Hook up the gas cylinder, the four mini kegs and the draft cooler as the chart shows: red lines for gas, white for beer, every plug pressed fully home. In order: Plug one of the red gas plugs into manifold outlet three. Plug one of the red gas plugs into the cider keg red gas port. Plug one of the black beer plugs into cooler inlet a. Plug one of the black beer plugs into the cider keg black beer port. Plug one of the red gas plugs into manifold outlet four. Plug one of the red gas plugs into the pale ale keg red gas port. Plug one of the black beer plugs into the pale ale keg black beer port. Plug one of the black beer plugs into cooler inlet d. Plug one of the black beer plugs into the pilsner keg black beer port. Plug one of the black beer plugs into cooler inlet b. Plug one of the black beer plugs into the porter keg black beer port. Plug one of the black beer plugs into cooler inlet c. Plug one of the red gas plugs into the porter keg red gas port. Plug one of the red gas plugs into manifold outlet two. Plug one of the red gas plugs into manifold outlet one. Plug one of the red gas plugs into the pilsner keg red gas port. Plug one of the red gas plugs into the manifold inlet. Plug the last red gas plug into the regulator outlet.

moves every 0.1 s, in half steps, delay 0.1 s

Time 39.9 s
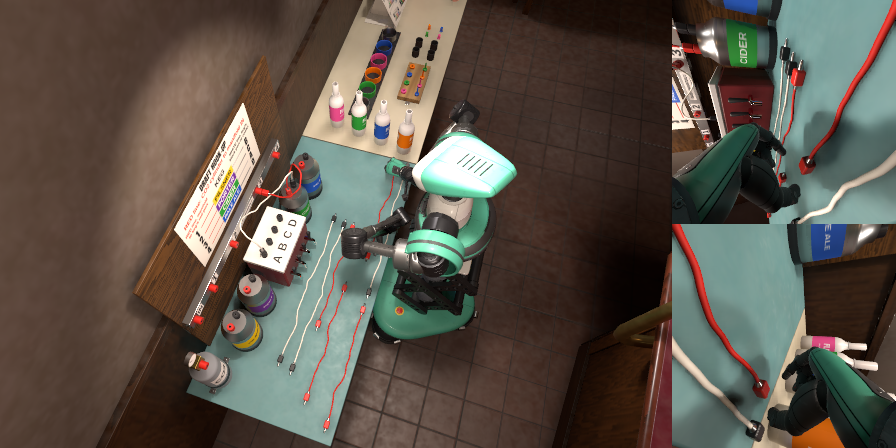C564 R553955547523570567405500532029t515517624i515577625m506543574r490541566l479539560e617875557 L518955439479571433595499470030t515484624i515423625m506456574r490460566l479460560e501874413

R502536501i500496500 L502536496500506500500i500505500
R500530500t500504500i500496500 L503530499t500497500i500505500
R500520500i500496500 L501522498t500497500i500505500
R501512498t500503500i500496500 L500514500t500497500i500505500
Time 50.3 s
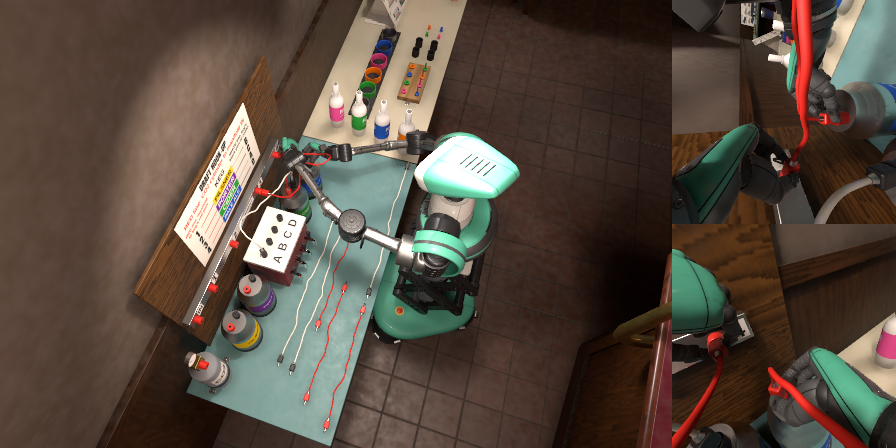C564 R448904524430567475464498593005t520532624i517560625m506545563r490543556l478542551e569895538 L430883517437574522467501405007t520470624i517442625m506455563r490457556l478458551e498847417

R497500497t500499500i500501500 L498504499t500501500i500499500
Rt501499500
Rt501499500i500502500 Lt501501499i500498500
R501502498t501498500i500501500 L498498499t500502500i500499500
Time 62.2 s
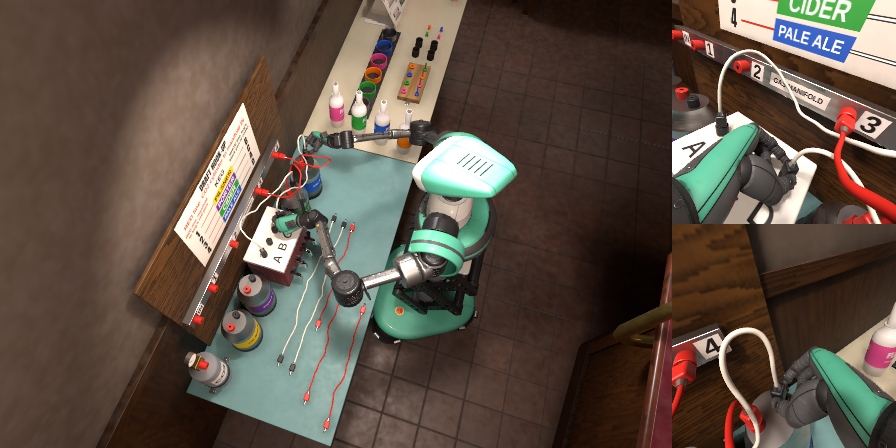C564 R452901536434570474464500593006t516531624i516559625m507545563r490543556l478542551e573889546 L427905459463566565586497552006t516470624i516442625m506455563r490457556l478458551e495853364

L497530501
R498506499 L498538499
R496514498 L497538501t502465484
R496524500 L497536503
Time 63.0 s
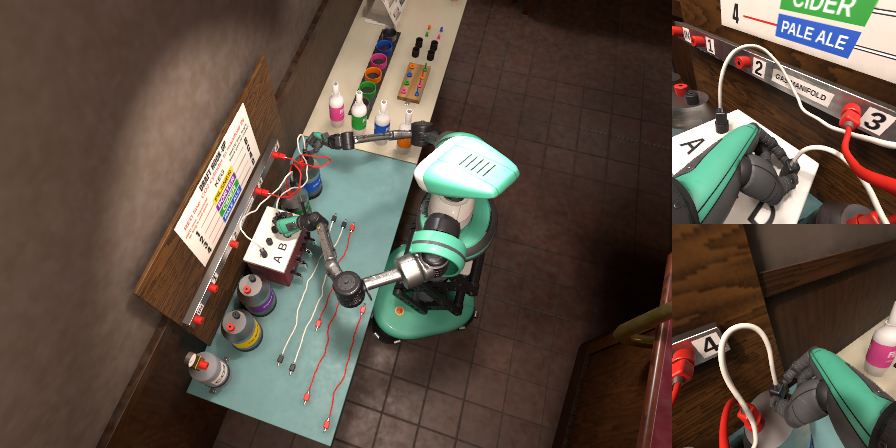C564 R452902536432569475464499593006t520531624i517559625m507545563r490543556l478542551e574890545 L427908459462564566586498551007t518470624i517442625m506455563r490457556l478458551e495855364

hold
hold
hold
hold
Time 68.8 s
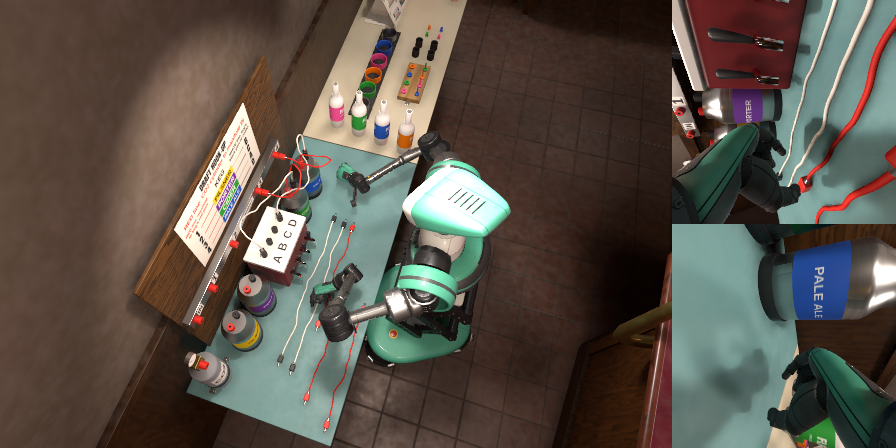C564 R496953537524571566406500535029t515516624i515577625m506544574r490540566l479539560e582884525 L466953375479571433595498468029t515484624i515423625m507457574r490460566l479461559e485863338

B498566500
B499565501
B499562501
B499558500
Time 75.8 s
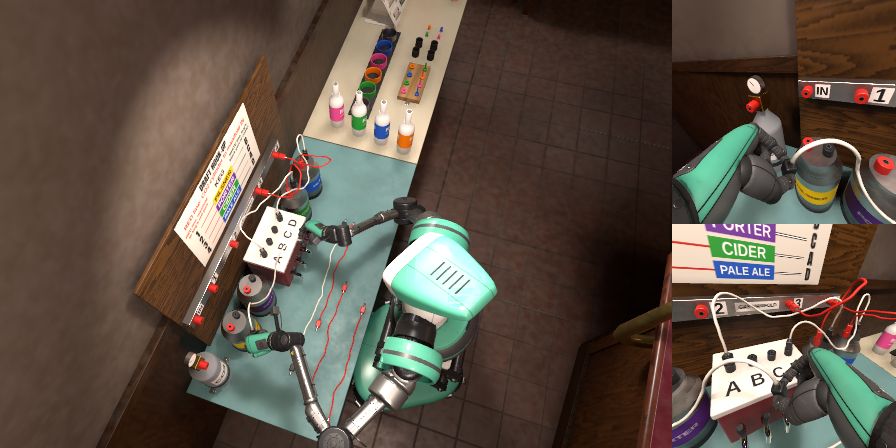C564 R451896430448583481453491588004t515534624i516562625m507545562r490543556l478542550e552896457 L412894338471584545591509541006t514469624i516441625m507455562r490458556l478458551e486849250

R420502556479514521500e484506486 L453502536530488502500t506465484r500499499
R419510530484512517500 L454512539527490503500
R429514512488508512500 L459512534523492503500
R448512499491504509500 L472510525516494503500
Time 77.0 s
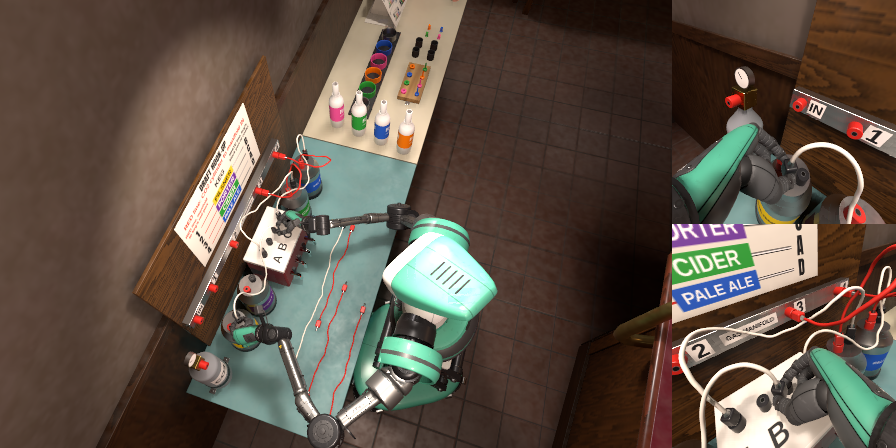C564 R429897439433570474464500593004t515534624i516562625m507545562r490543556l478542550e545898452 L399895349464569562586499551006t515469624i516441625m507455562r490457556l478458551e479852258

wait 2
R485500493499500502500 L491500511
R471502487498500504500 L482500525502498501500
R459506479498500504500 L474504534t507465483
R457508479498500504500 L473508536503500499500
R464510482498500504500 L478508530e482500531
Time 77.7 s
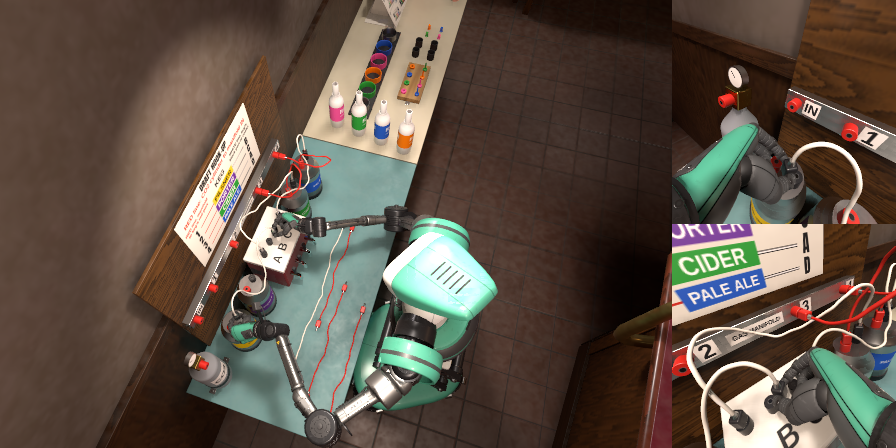C564 R424898437432568473464500593004t515534624i516562625m507545562r490543556l478542550e542898449 L396895353463569563586499552006t515469624i516441625m507455562r490457556l478458551e476853262

R476512489 L486510522502500501500e488502521
R489512495 L493510510e492500514
R497512497 L498514504e498504505
R501514498 L500512500
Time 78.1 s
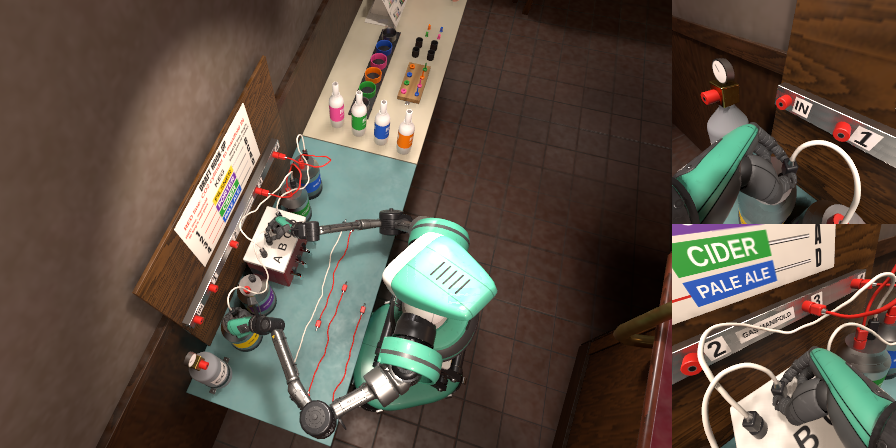C564 R418900435431567473464500593004t515534624i516562625m507545562r490543556l478542550e538899446 L393898358464568563586498551006t517469624i516441625m507455562r490457556l478458551e473853267

R500514500 L500514500
R502520501 L501518498
R500518500 L500518500
hold
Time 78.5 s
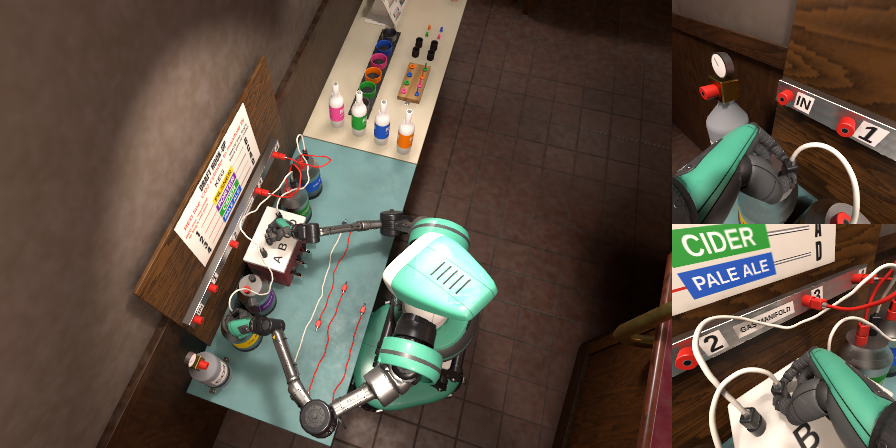C564 R418903435431567473464500593004t515534624i516563625m507545562r490543556l478542550e539899445 L393901357463568563586498551006t517469624i516441625m507455562r490457556l478458551e473855267

R501510498500500500500
R500506500 Lt504466484
hold
hold
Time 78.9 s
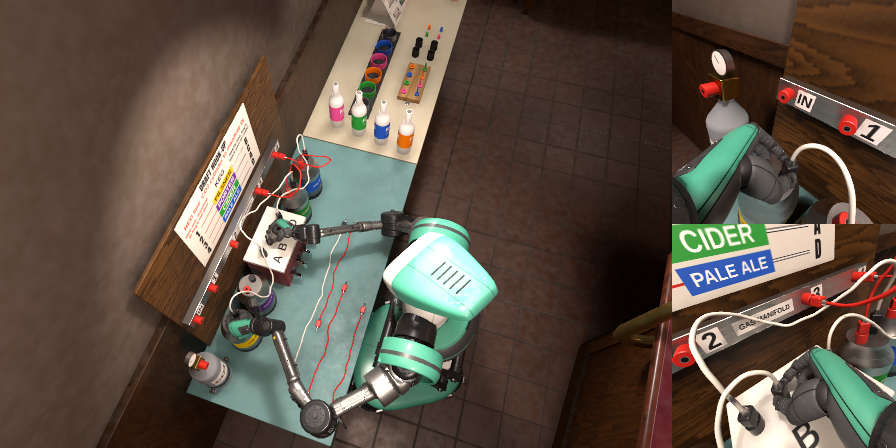C564 R418905435430567473464500593004t515535624i516563625m507545562r490543556l478542550e539900445 L393902357463568563586499552006t517468624i516440625m507455562r490457556l478458551e473855267

hold
hold
hold
L500516500
L500526500
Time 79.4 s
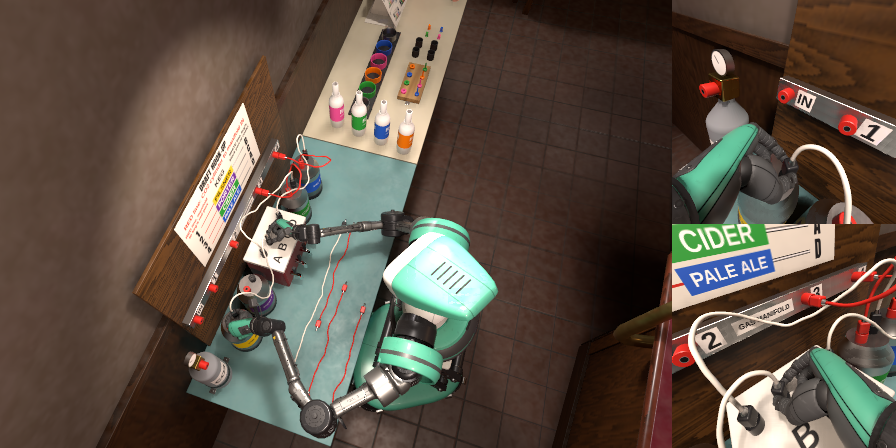C564 R418905435430566473464500593004t515534624i516563625m507545562r490543556l478542550e539900445 L393902357463568563586499552006t517469624i516441625m507455562r490457556l478458551e473855267

Rt506533484 L499532502
R498504499 L498534499
R498514499 L498536499
R496522500e505502504 L497536501
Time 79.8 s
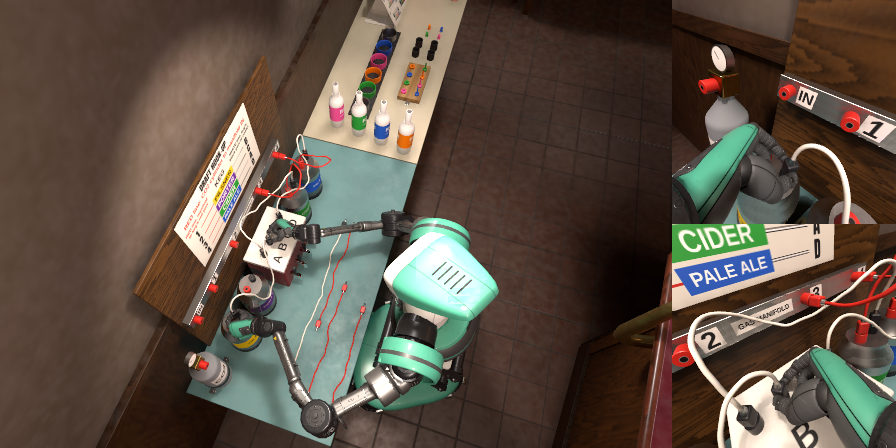C564 R419905435430566473464500593004t515534624i516563625m507545562r490543556l478542550e539900445 L393904357463567564586499551006t518469624i516441625m507455562r490457556l478458551e473857267

R496532500
R496538500
R496540500
R495536498t501533484
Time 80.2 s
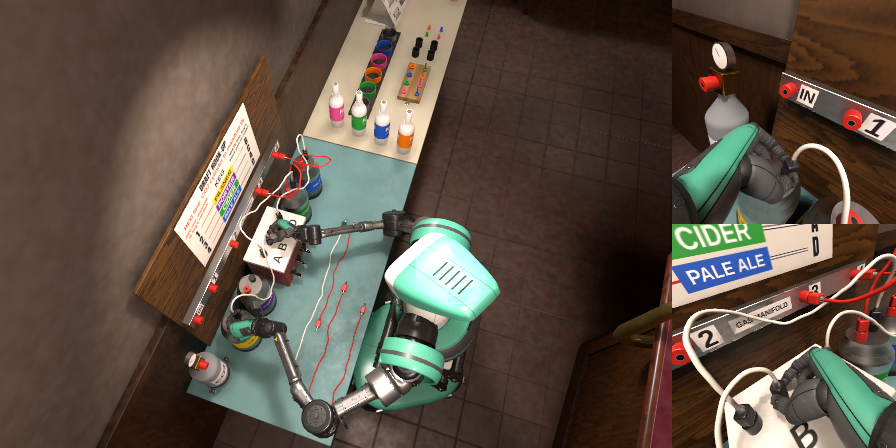C564 R419907435429565473464499593005t519534624i516562625m507545562r490543556l478542550e540900445 L393905357462567564586499551006t519469624i517441625m507455562r490457556l478458551e473857268

Rt501534483i506466483
hold
hold
R496516498t500518493i503481493 L497514503t500481494i503519493
R497502497t500499500i500499500 L498502504t500499500i500501500
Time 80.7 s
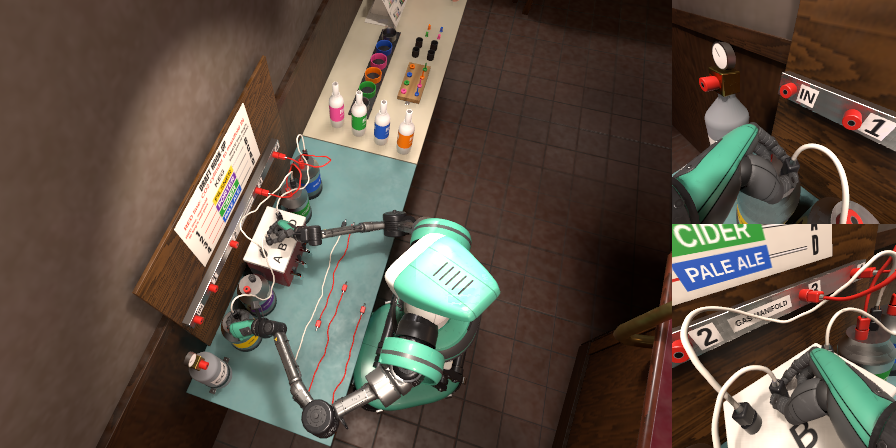C564 R419907435429565474464498593004t520534624i516562625m507545562r490543556l478542550e541901445 L393905357462567564586500551006t519469624i517441625m507455562r490457556l478458551e473857268

R497500497i500501500 L498500504t500501500i499499500
R497500497t500498500i499501500 Lt500501500i499499500
Rt500498500i500501500 L501500503t500501499i499499499
R502498501t500497500i500501500 L503498499t501502500i500498500
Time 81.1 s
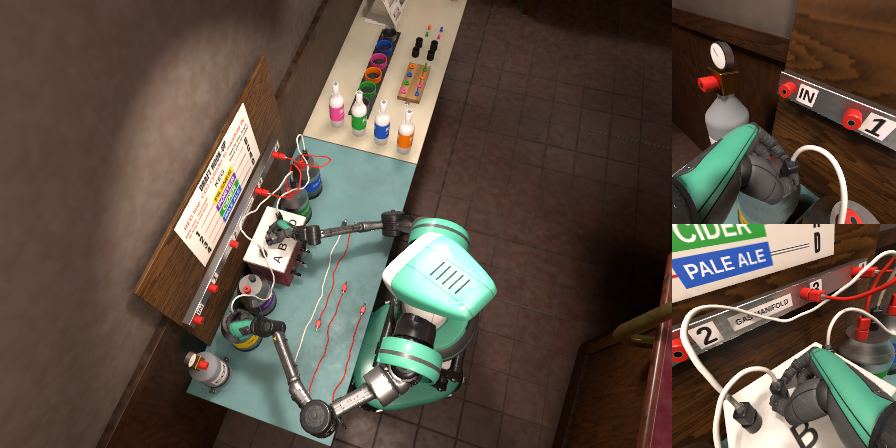C564 R419907435430567473464500593008t519532624i516565625m507545562r490543556l478542550e540901445 L393905357463568563586498552010t518471624i516439626m507455562r490457556l478458551e473857267

R519496506t499490500i500508500m500499504r500499504l500499503 L512496483498502499500t499508500i499491500m500501504r500501504l500500502e507488484
R540494513503498497500t497485500i499516499m500498507 L523494464496502500500t498512500i499483499m500502507l500501503e518484464
R570488516508496492500i499513499m500498508r500498507l501498506 L545488443487504499500t497510500i499485499m500501508r500502507l501502506
R592478515513492486500t497492500i499505500m499499507l501499503e561486549 L562482436479508497500i499492500m499501507
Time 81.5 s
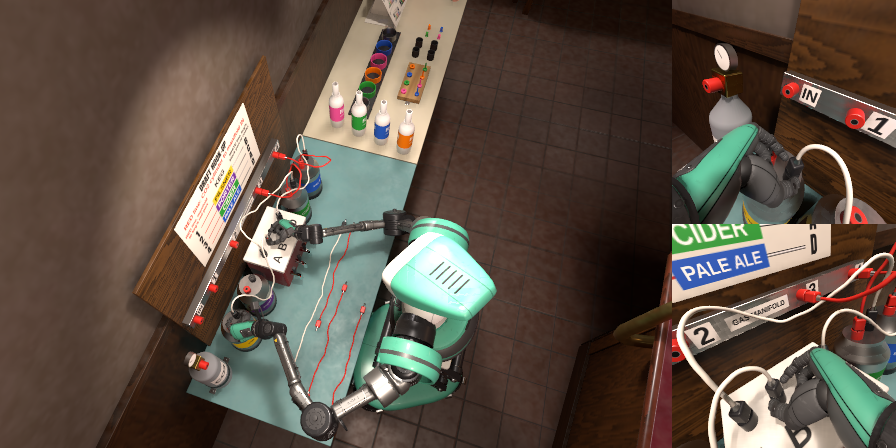C564 R422907436431567473464500593020t518524624i516573625m507544566r490542558l478541553e543901447 L395904354464569563586499551020t518478624i516430625m507456566r490458558l478459553e475855264

R601474505520488480500t498497500m499500505r500500504e559476555 L569478439471514496500m499500505r500500504l500500503
R601472495526486476500r500500502l500500502e548470550 L569480450466516498500i500501501r500500502l500500502
R596480481527484473500m500501502r500500502e537474540 L566492459462516496500t499500500m500500502r500500502l500500502
R592486475528484471500e527476532 L566504466460516495500
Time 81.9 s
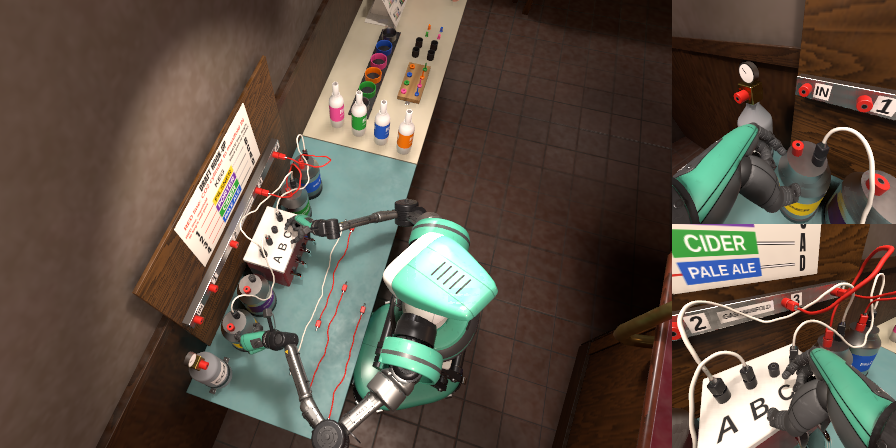C564 R441902437441578478457492590030t515516624i515578625m506543573r490541564l479540556e554897457 L408901342469580552590506544029t516484624i515422625m506457573r490459564l478460557e483851253

R587494471528484471500r500500502l500500502e522478525 L564516469460516495500r500500502
R586498470528484471500r500499501e515480520 L566528470460518495500r500501501l500501501
R579504474528484471500e512482518 L566532470462516496500
R572512482528484471500e511482516 L565536472462516496500
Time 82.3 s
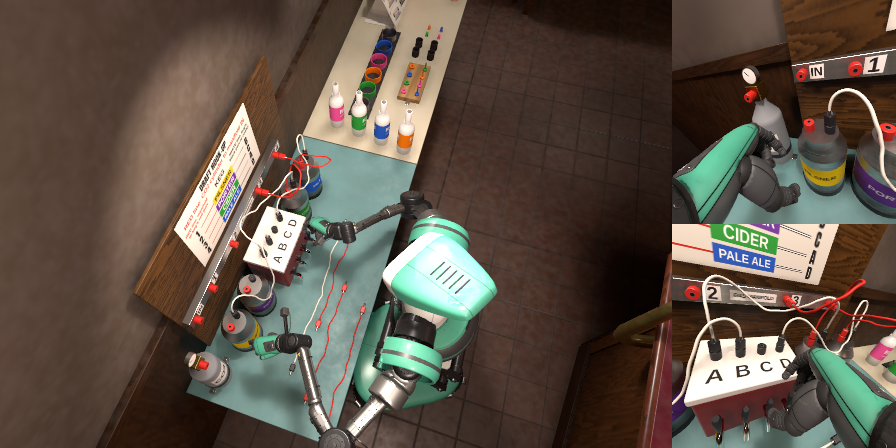C564 R460901432458590489445485582030t515516624i515578625m506544574r490541566l478539559e559893462 L421903335476592532594514530029t515483624i515422626m506457574r490459566l479461559e487849248

R561520496527484473500e514480517 L562534475462516496500
R553528508527484473500 L559536476460516495500
R548540526528484471500 L556538477462516496500
R542546538528484471500 L554540478462516496500
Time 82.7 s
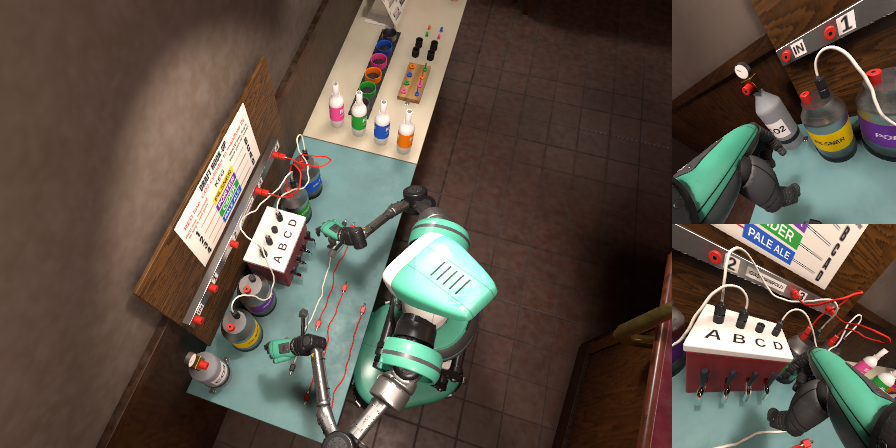C564 R474905432476597504434481572030t515516624i515578625m506544574r490540566l478539559e563889466 L434911328480598510597518515029t515483624i515422626m506457574r490460566l478461560e489850246

R537554549527484473500 L549542478462516496500
R531558558527484473500 L544544480462516496500
R527562567527486473500 L535548485462516496500
R527566571527486473500 L525552487462516496500e471510531
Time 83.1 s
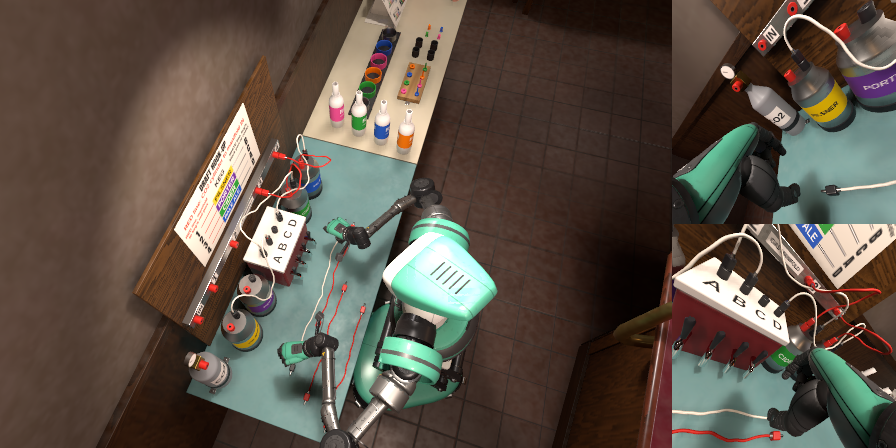C564 R482915442494597522423481560030t515516624i515578625m506544574r490540566l478539559e570883470 L444919323482597486598518499029t515483624i515422626m506457574r490460566l478461560e488852247

R526568573527484473500 L512558492462516496500
R525568572527484473500 L500560496461516498500
R521568571528484475500 L485566500461516498500
R519570570528484475500 L473570501462516496500
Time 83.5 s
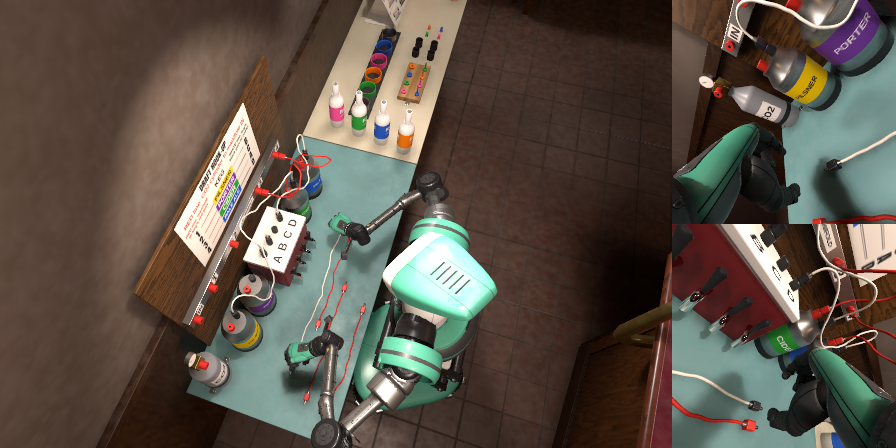C564 R488928457509591540414487549030t515516624i515578625m506544574r490540566l478539559e576878473 L448930320481591463598514483029t515483624i515422626m506457574r490460566l478461560e482855255

R515576566527484475500 L469574506464514497500e461526568
R509578559526486476500 L470576508466514498500e465528570
R499576541522488479500 L476572509470514498500e473530565
R495568526518490484500 L486564507475512498500e483532554
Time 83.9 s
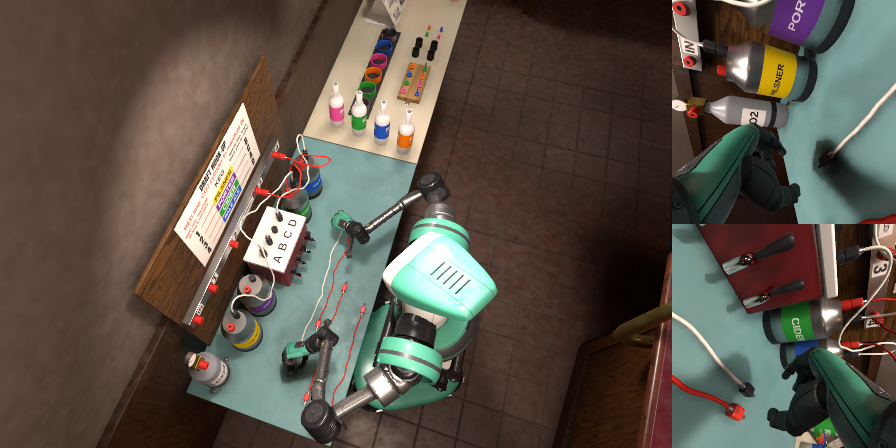C564 R491943471519579558407495537030t515516624i515578625m506544574r490540566l478539559e577879472 L442944320478579443595506471029t515483624i515422626m506457574r490460566l478461560e474861268

R492550514514492489500 L495548506484508497500e489524539
R494534508510496493500 L503534503490506498500
R497518503 L503516503
L502506501
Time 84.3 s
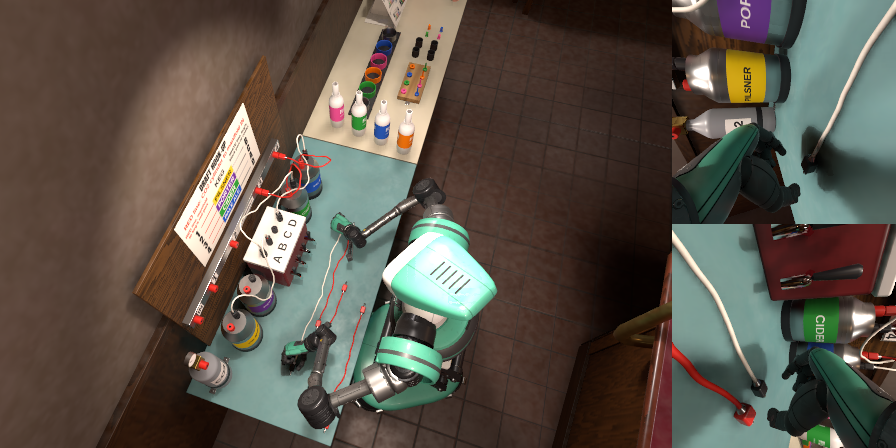C564 R490954476523571567405500532030t515516624i515578625m506544574r490540566l478539559e574885469 L440955321476571434593499464029t515483624i515422626m506457574r490460566l478461560e471866276

R502500501500500500500
hold
hold
Rt500505500i500495500 L499500497501496498500t500496501i500506500
R501500503 L497500497501492498500
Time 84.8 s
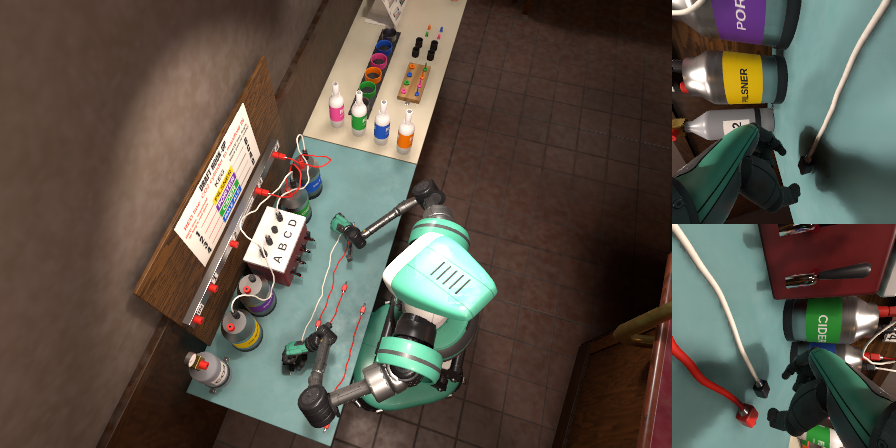C564 R490954476523570567405500532030t515516624i515578625m506544574r490540566l478539559e574886469 L440956321475571434593499464029t515483624i515422626m506457574r490460566l478461560e471867277

R502502505500498500500i500495500 L495502498501492498500t500495500i500506500
R502508505t500504500i500495500 L496506498503494499500t500495500i500504500
R503518503 L498516499t500495499i500506499
R502526501t500503500 L498524499500498500500t501487497i502514496m500500497r500499498l501499498
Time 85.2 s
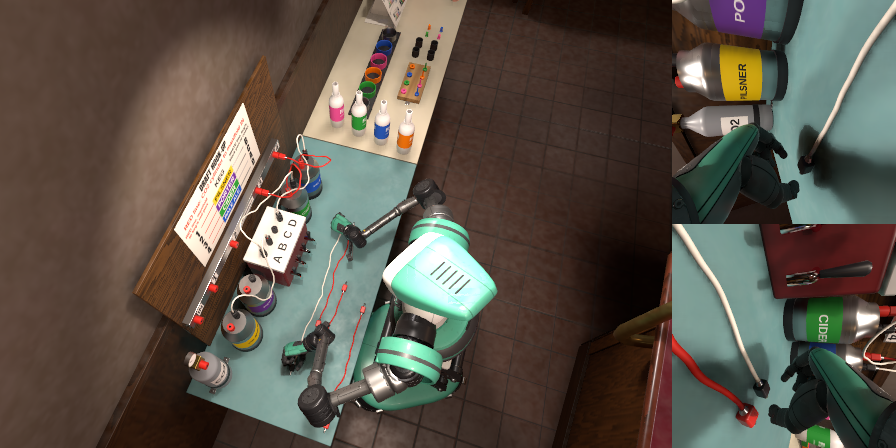C564 R490955477522570568405500531022t515521624i515572625m506544574r490540566l478539559e574886469 L440956321479572434595498468021t515478625i515429626m506457574r490460566l478461560e471867277

R500530500t500503499i500496499 L500530500t500499500i500502500m500499500r500500501l501500500
R500528500t500511498i501488497m500500497r500501498l501500498 L502528501i499497501m500500501r500500501
R501522498t499500500i500499500m500499500r500500501l501500500 L502522501m500500502l500500501
R501514498t500506499i500494499m500500499r500500499l501500499 L500514500
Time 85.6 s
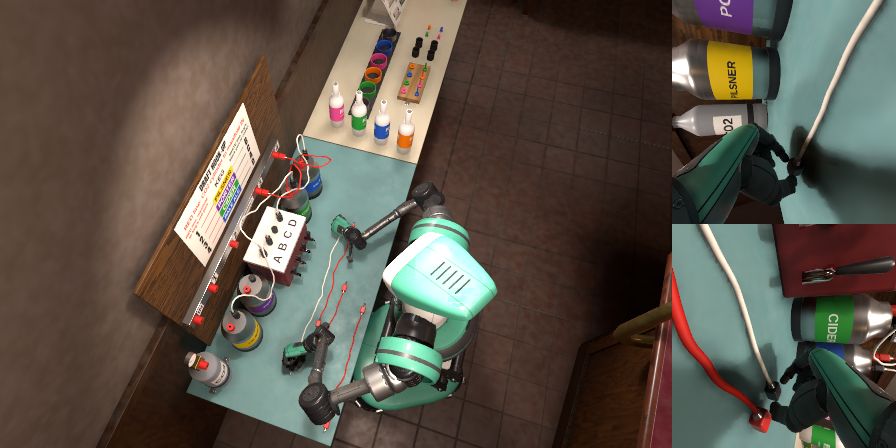C564 R490961477522570568405500531014t516526623i516566625m506544574r490540565l478539559e573888468 L440962321480572434595498469013t515473624i516434625m506456574r490460566l479461559e472870279

Rt500495502i499507502m500500502r500500501l500500501
Rl500500501
Rt501494502i499505501
Rt502495501
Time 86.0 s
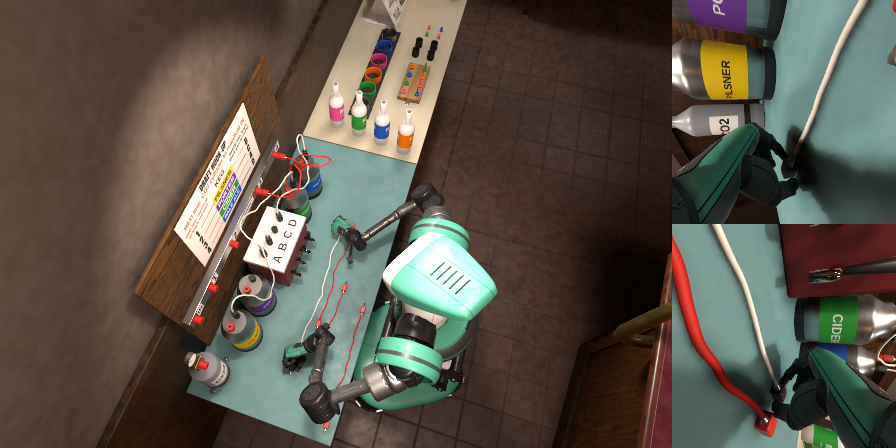C564 R490962477522570568405500531014t514527624i515568625m506543574r490540565l479539559e573889467 L440964321480572434595498469017t515476624i515431626m506457574r490460566l479461560e472872280

hold
Rt503497500
hold
hold
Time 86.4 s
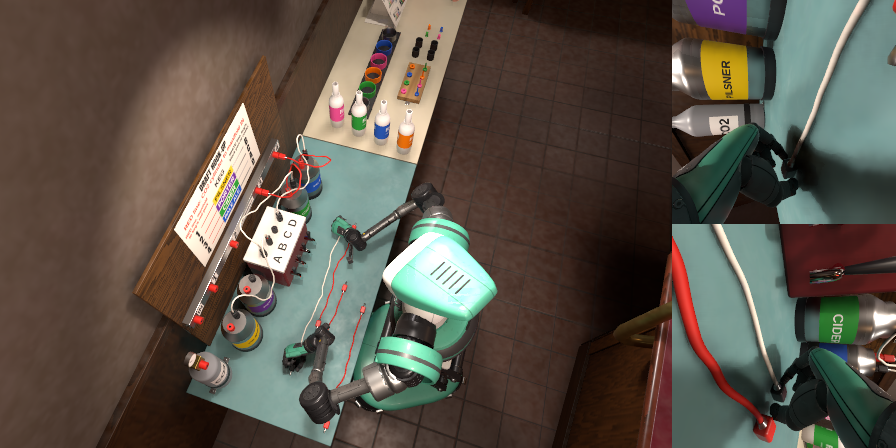C564 R490962477522570567405500531018t515523625i515569626m506544574r490540566l479539559e573889467 L440964321480572434595498469017t515476624i515431626m506457574r490460566l479461560e472872280

hold
Rt500501500
Rt499502500
Rt499506500i500495500 Lt500494500i500505500
Rt499507500i500494500 Li500506500
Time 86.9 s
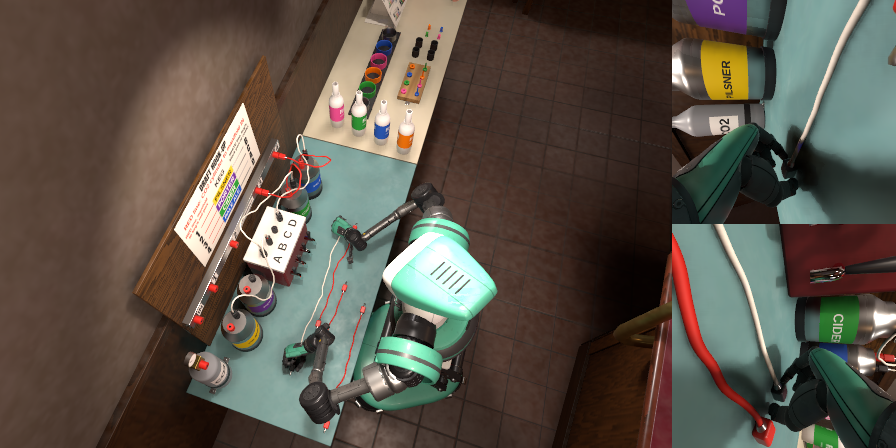C564 R491962477522570568405500531019t516523625i515569626m506544574r490540566l479539559e573889467 L440964321480572434595498469017t515476624i515431626m506457574r490460566l479461560e472872280

Lt500494500i500506500
Rt500506500i501494500 Lt500495500i501506500
Rt500505500i501494500 Lt500496500i501506500
Rt500503500i500498500 Lt500496498i501506498
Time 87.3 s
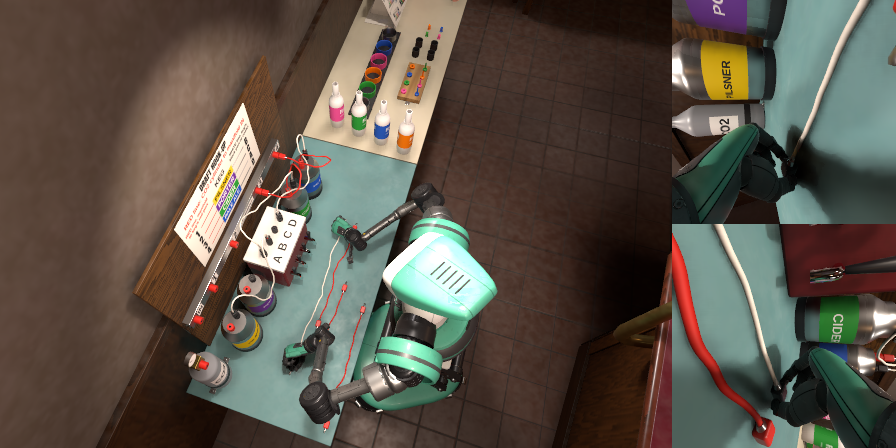C564 R491962477522570568405500531009t515529625i515563626m506544574r490540566l479539559e573889467 L440964321480572434595498469008t515470625i515437626m506457574r490460566l479461560e472872280

Rt501512496i502488496m500500499r500500499l500500499 Lt502482493i503519492m500500497r500500498l500500498
Rt502526490i504475489m500500497r500500497l500500497 Lt504468486i506531485r500500497
Rt504537481i507464480 Lt505463483i507534482m500500497l501500497
Rm500500497r500500497 Lt504464483m500500497r500500497
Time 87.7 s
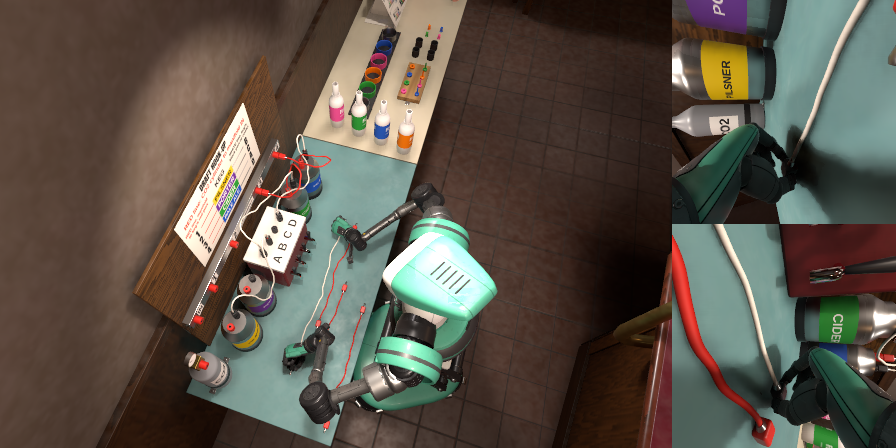C564 R490962477522570568405500531006t515532625i518561626m506544573r490540565l479539558e573889467 L440964321480572434595498469006t515469624i516440625m506456572r490460565l479461558e472872280

Rt509535483i500465480m500500497r500500497l501501498 Lm500500497r500500497l501499497
Rt514534484i504464480m500500497l501501498 Lm500500497
Ri505465481m500500497r500500497l501501498 Lm500500497r500500497l500500498
Rt515536483i506465481m500500497r500500497l500500498 Li507534482m500500497r500500497l500500498
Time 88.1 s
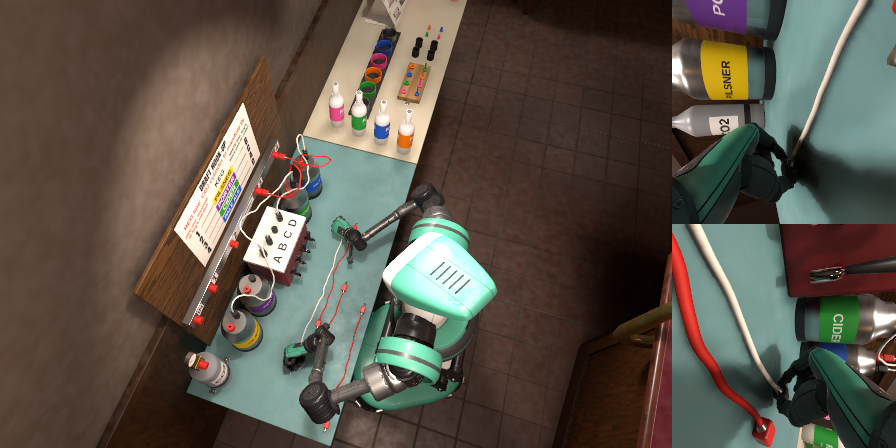C564 R490962477522570568405500531004t509533623i517560625m506544569r490540561l479540555e573889467 L440964321480572434595498469005t515468624i516440625m506456569r490460561l479460555e472872280

hold
Rm500500497r500501497l500500498 Lm500500497r500499497l500499498
R501492498499502502500e498492505 L502494501502500501500
R503476493498504505500t506538482i507466482m500500497l500501498 L505478504504498500500
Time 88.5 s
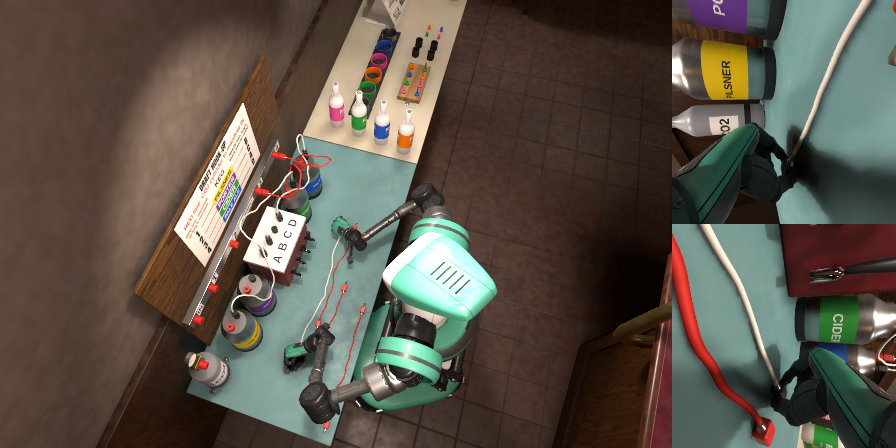C564 R491962477522570568405500531005t517532624i516560625m506544566r491540558l479540553e573889467 L440964321480572434595498469005t515468624i516440625m506456566r491460558l479460553e472872280

R504452486497510512500 L510458507511496500500m500499498r499499499l500499499e498474479
R506428483494516519500t502537482m500501498r499501499 L512436508516494503500e500466470
R507414485489520524500 L515422507521492503500e505460459
R507410490488522527500 L509412504525488502500r500498499
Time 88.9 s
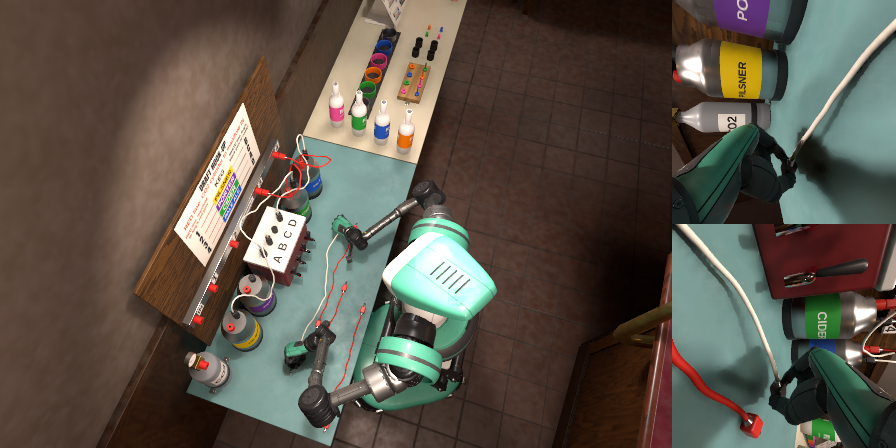C564 R491954474521574564407494537005t521532624i516560625m507544563r490541557l478541551e574885469 L441956322480576438596501471005t515468624i516440625m507455563r490459557l478459551e472867276

R504412495488524527500 L505408502527488503500
R503414497490524528500t500536482i507465481r500501499 L502408501529486504500
R501416498490524528500 L498408499530488502500
R503416499490524528500 L496410498530488502500e528460447
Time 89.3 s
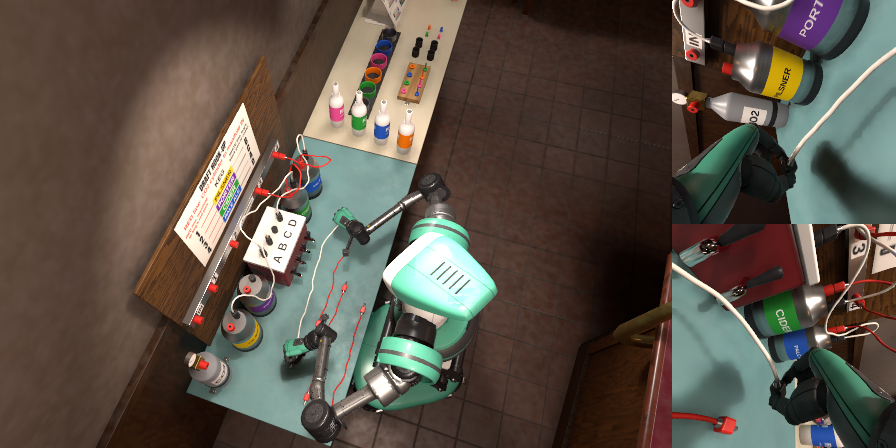C564 R492937472514582555417480552005t520532624i516560625m507545563r490542556l478541551e578879472 L443938323483586452598508480005t515468624i516440625m507455563r490457556l478458551e475860265

R503416499487524529500 L494410499530488502500
R503416499487524529500 L493410501529486504500
R503418499490524528500 L492412503529486504500
R503418497490524528500t499536482 L492414503530486502500
